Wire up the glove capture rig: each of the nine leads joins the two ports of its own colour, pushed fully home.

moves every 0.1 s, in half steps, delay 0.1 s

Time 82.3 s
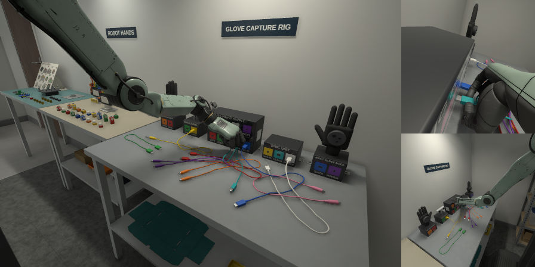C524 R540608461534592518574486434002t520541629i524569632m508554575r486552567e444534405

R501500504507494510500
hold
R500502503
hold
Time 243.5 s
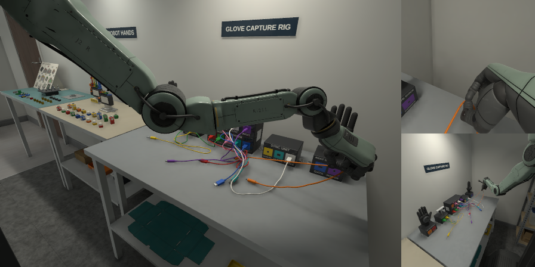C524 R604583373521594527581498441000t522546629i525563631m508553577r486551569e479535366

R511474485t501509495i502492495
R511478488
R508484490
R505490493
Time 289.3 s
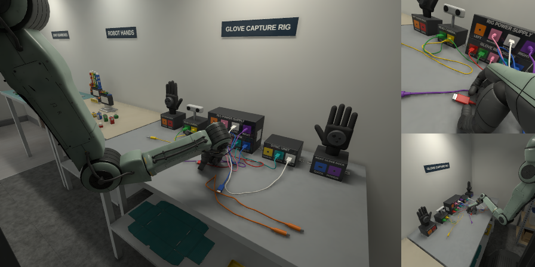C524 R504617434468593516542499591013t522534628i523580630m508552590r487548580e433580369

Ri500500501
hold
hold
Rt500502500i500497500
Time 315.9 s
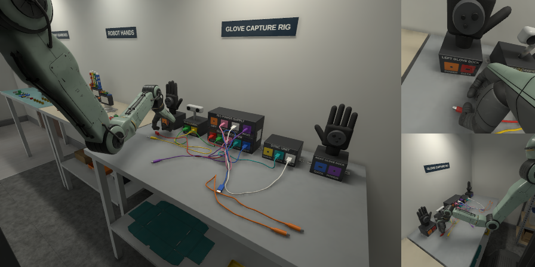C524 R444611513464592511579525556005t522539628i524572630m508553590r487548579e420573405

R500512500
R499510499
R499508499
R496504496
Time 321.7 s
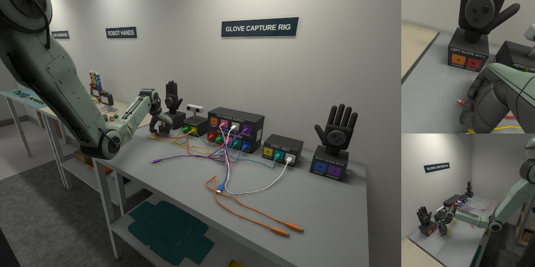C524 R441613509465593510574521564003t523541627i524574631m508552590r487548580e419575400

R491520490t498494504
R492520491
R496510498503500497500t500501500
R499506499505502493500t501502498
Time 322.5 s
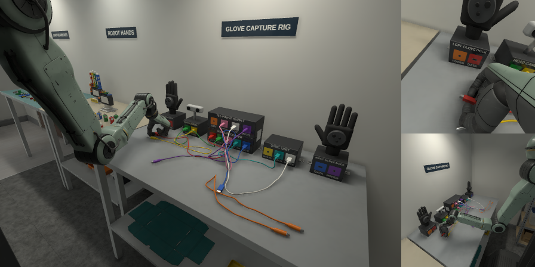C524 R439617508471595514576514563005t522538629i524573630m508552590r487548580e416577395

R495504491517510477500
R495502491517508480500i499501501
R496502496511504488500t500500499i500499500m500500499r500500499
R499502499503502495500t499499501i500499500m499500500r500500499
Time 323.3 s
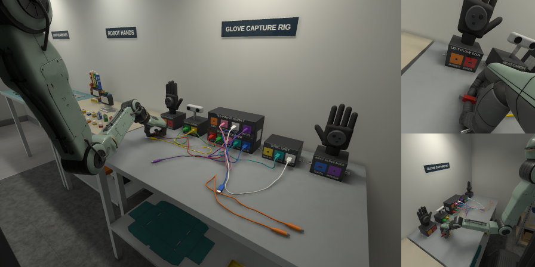C524 R439617507489595528581492558003t522541628i524573630m507552590r487548580e411580386

R504498499494492508500t499497502
R507492499486484518500
R510486505482484525500
R509486510480486526500t500500499
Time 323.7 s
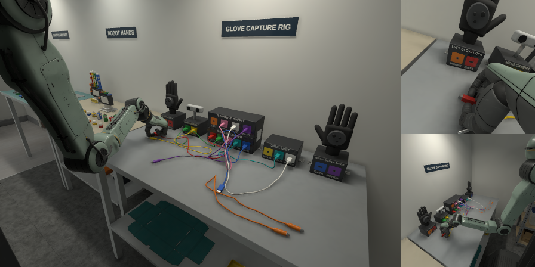C524 R439616507482596522577500563006t522538629i524573630m507552590r487548580e413579388

R509490510485492516500t501501499
R510496508
R507498507
R510500508
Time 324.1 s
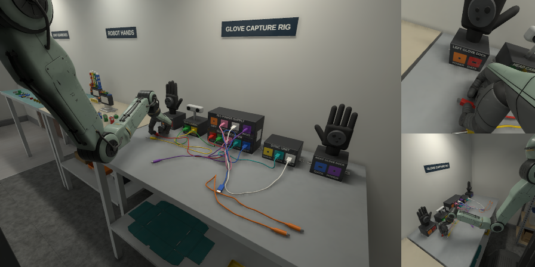C524 R441614508469594511572516567005t522538629i524573630m507552590r487548580e418576397

R510502508501500499500
R510504508503500497500
R507504507504502496500
R505504506
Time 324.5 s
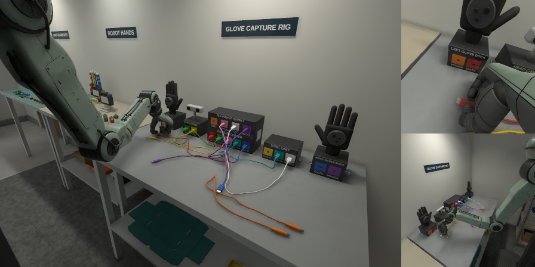C524 R443615510469594512572515567005t523539629i524573630m507552590r487548580e418576398

R503504503503500497500
R501504501501500499500
Rt499500500
Rt499500501
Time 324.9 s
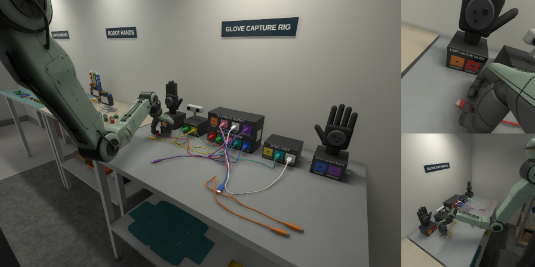C524 R443615511471595514573512567005t523539628i524573630m507552590r487548580e418576398

R499502499501500499500
R499498499505502493500
R499496499511504488500t499500501
R499494499514504485500
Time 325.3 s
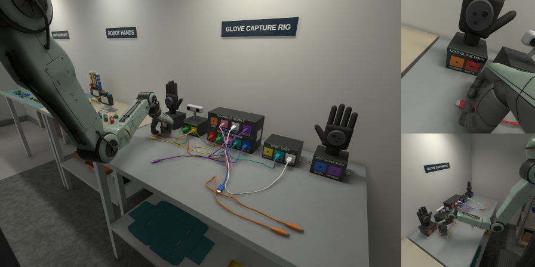C524 R444614511475595517574508567005t522539629i524573630m507552590r487548580e417576397

R499492499514504485500
R500496500508502490500
Rt501500499
R500500500
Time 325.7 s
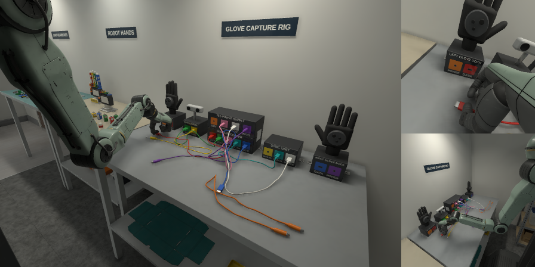C524 R444613511483596524576497565005t522539629i524573630m507552590r487548580e415578392

hold
hold
hold
hold
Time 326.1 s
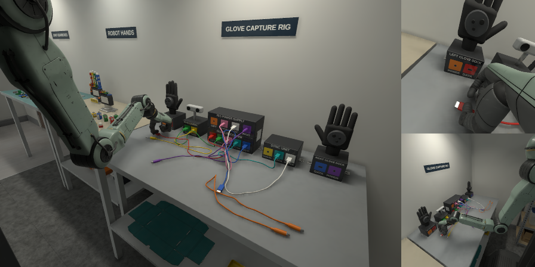C524 R444613511483596524576497565005t523539628i524573630m507552590r487548580e415578392

R500504497503506497500i500499500
R497504494506510492500t500504500i501496500
R495502494508508490500i501495500m501500500
R493500495507504493500t500504500i501495500
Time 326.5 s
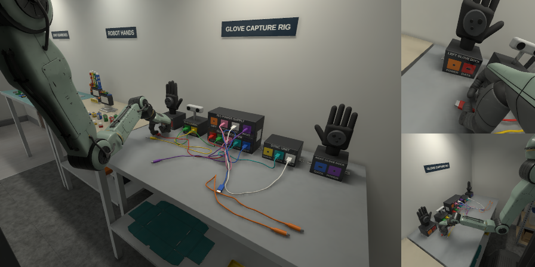C524 R444614510488595528578492562002t523541628i524571631m507552590r487548580e414579390

R493502495504504496500t500503500i500495500
R495502497504502496500t500503500i500495500
Ri500495500
R499500499t499503500
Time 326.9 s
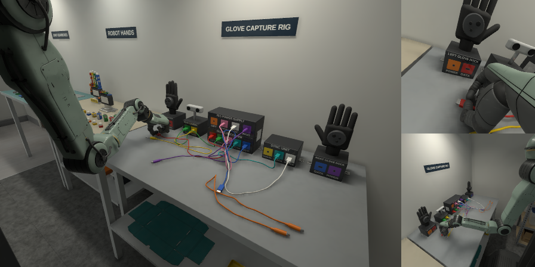C524 R443614510492595531579487560000t523545628i525565631m508552590r487548580e412580387

Rt499503501
Rt500504500
Rt500499500
Rt501501499i501497499m500500498r500500498
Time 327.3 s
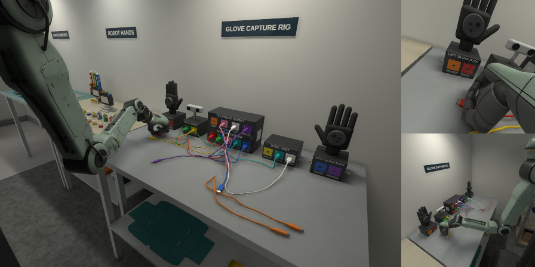C524 R443614510492595532579487560000t522548629i525563631m508552590r487548580e412580386

Rm500500496r500500496
R497500497t500502499
R496500496499500501500t500502499i500498499m500500496r500500496
R495502494m500500497r500501497
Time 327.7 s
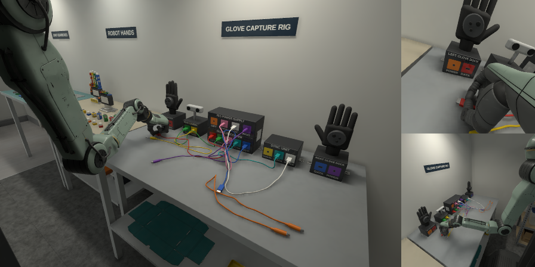C524 R442614509492595531579487560000t522547629i526562631m508552586r487548577e412580386

R493500495499500501500m500500497
Rt501504498i501496497
Rt501509496i502492495r500500499
Rt502513493i503488492m500501497r500501497
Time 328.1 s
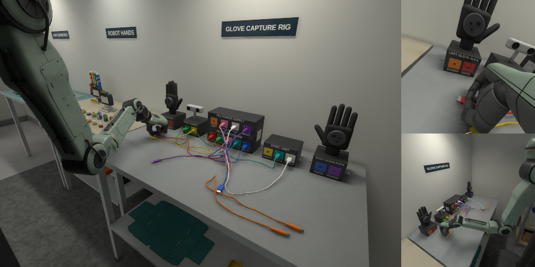C524 R441614508491595531579488560000t522547628i526562630m508552583r487549574e412580386

Ri502488493m500500496
Rm500500497
R499502499t502507496i502494495m500499501r500499501
Rt501498499i500505499m499501505r500498505
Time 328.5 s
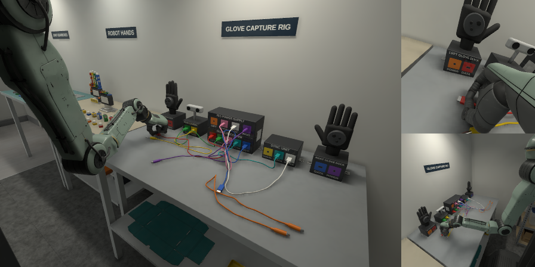C524 R441614508491595530579488560000t522549628i525561630m508553579r487550571e412580386

R497502497t500491501i498512500m500500505r500498508
R497504497500500497500i498511501m500500508
R499504499503502495500i498508501r500500504
R500502500505504493500m500500503
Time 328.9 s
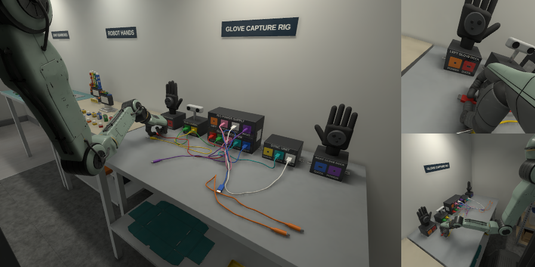C524 R441615508492595531579487560002t522541628i524572630m508552587r487548579e411580385

R500502500504502496500m500500502
hold
hold
hold
R500502500503506495500
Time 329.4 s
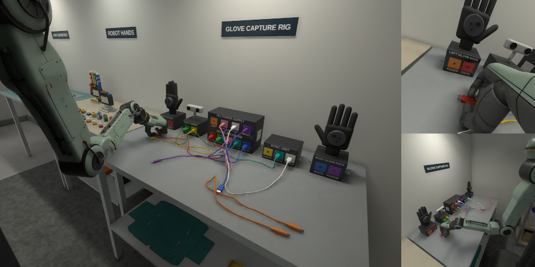C524 R441615508495594533580483558005t522539629i524574630m508552590r487548580e411581384

R503504500508510490500i500500501
R505504503505508493500
R508504506
R510506508495498507500
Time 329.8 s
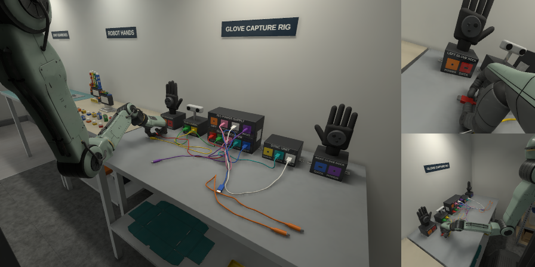C524 R442615508501593536581478554004t522539629i524573630m508552590r487548580e410581383

R508508506491496514500
R508510506489494515500i499502502
R507510505486494515500
R507504505486496515500
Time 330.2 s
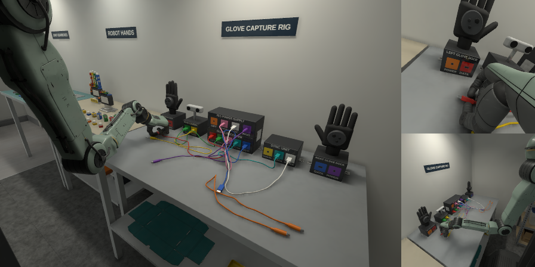C524 R443616510493595532581487557005t522540628i524574631m508552590r487548580e412580387

R507504505491496514500
R505504503495498507500i500499499
R501502501
Rt500499501
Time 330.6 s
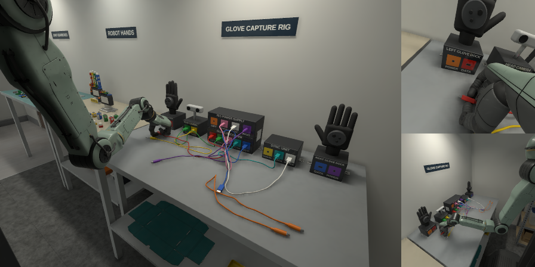C524 R444617510484596525581498559005t522539628i524574631m508552590r487548580e414578392

R500502500500500500500
Rt500497501i500502500
Rt500495501i500504500
R499500499500498500500t500494501
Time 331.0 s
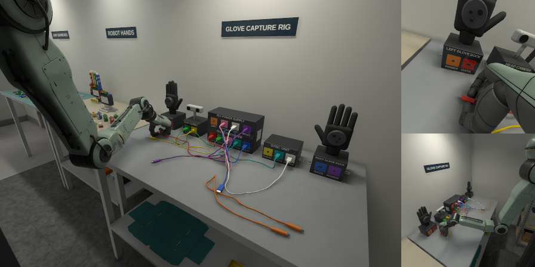C524 R444617510484596524581498559005t522539628i524575631m508552590r487548580e414578392

R497500497500496500500t500494501
R495500497t500495501
R496500498500498500500
R497500497
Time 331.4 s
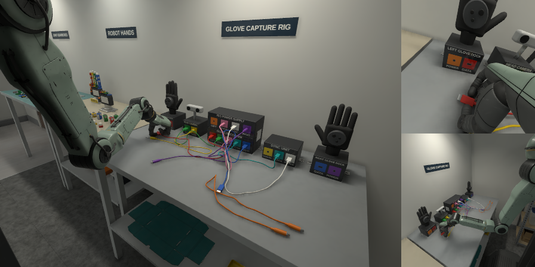C524 R443617510484596524579499561012t523534629i524578631m508552590r487548580e414579391

Rt499499501
hold
Rt499500501
Rt499501500
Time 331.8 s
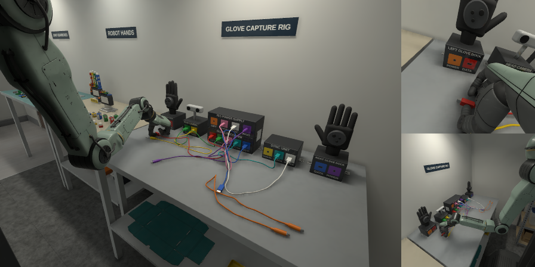C524 R443617509483596524579499561013t523533629i524578631m508552590r487548580e414579391

R500500500501500499500
R500492500504500496500
R499482499508502490500t499501500
R496478498511504488500t500501500
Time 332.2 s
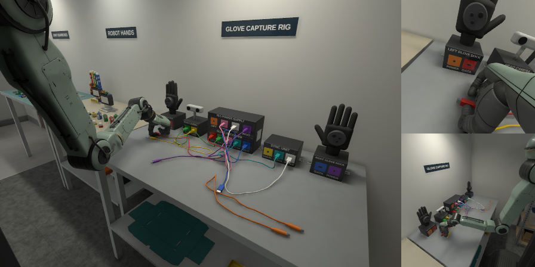C524 R443615509486596526579496561012t522534629i524578631m508552590r487548580e414579390

R496480498509506489500
R499486499505504493500
hold
hold
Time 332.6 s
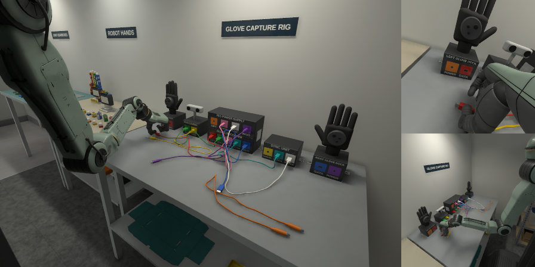C524 R443612509493595531580487558011t522535629i524578631m508552590r487548580e412580387

R497502497506500495500t501501500i500498500
R495500494511500488500t500505500i500495500
R492500491512500484500i500495500
R493500493515502484500i500495500
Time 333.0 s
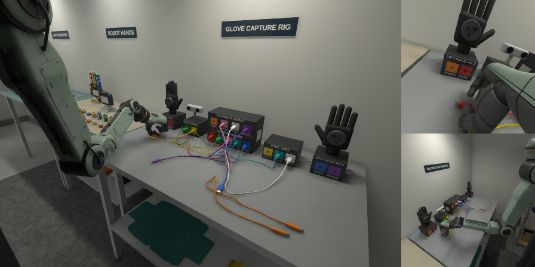C524 R442612508499593536579479557007t522537629i524575631m508552590r487548580e411581384

R493504493514502485500i500496500
R495502494511502488500
R496500496506500492500t500501500
Rt500499499i500499499
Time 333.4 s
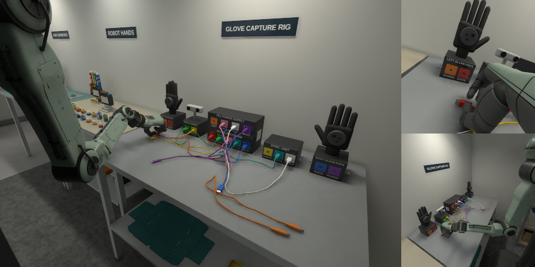C524 R441612507509589544577466554002t522540629i524570631m508552590r487548580e409582378

Rt501503498i501496498m500500498r500500499
Rt500501500i500500499m499500500r500501500
Rt500501500i500499500r500501500
R500502500500502500500t500503499i500498499m500500499r500500499
Rt500501500i500501501m500501500r500499500
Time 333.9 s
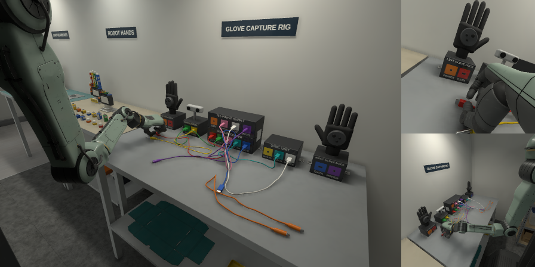C524 R441612507509589544577465554000t522541628i524569630m508552589r487549580e409582377

R500504500501504501500t500502500i500499500
R499504499t500500501i500502501m500500501
R497504500500502500500
R499504499500502500500
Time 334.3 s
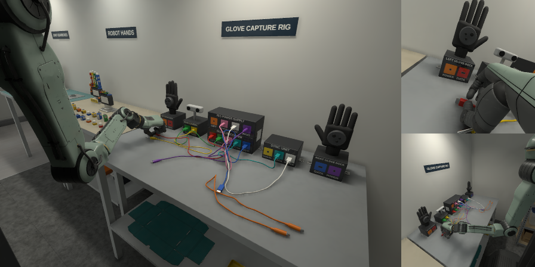C524 R441613507510589544578466552000t522543628i525569630m508553589r487548580e409582377

R500502500500502500500
hold
hold
hold
R499502499501502499500
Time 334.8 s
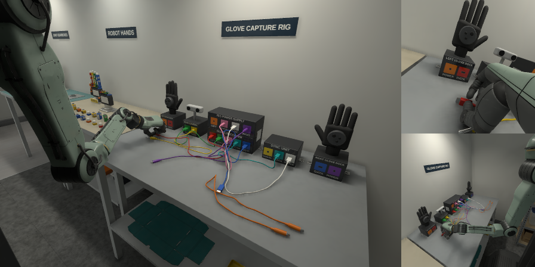C524 R441613507510589544579465551000t522543629i525569630m508552589r487548580e409582378

R499504499502504496500
R499506499500504497500
R500508500499502501500
R504508502496500504500
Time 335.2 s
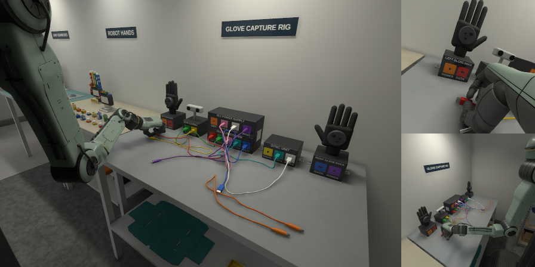C524 R441613507513588545579464549000t522543629i525570630m508552589r487548580e409582378

R507510505495498507500i499500501
R508512506495498507500
R507512505494498505500
R505512503496498504500i499503504
